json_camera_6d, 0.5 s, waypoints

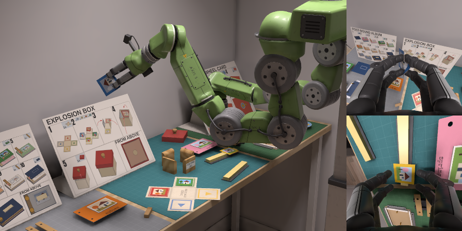R 229 110 2110, 19 97 12, -64 2 77, 51, tips 19 -33 146, 18 34 146, -18 34 146, -18 -34 146. L -187 -114 1591, -73 44 52, 43 -29 85, 0, tips 19 5 146, 18 -7 146, -18 -7 145, -18 5 146. Base. Camera 833, -1 -95 -32
{"right": {"position": [0.229, 0.110, 2.110], "rotation": [-0.748, 0.223, -0.625, -0.637, 0.023, 0.770], "gripper": 0.051, "thumb": [0.019, -0.033, 0.146], "index": [0.018, 0.034, 0.146], "middle": [-0.018, 0.034, 0.146], "ring": [-0.018, -0.034, 0.146]}, "left": {"position": [-0.187, -0.114, 1.591], "rotation": [-0.529, -0.848, -0.026, 0.428, -0.293, 0.855], "gripper": 0.000, "thumb": [0.019, 0.005, 0.146], "index": [0.018, -0.007, 0.146], "middle": [-0.018, -0.007, 0.145], "ring": [-0.018, 0.005, 0.146]}, "base": [0.000, 0.000, 0.000]}

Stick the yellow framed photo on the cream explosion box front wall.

{"right": {"position": [0.230, 0.132, 2.117], "rotation": [-0.748, 0.223, -0.625, -0.637, 0.023, 0.771], "gripper": 0.052, "thumb": [0.019, -0.034, 0.146], "index": [0.018, 0.034, 0.146], "middle": [-0.018, 0.034, 0.146], "ring": [-0.018, -0.034, 0.147]}, "left": {"position": [-0.188, -0.114, 1.591], "rotation": [-0.529, -0.848, -0.024, 0.429, -0.292, 0.855], "gripper": 0.000, "thumb": [0.019, -0.006, 0.140], "index": [0.018, 0.010, 0.137], "middle": [-0.018, 0.010, 0.137], "ring": [-0.018, -0.014, 0.136]}, "base": [0.000, 0.000, 0.000]}
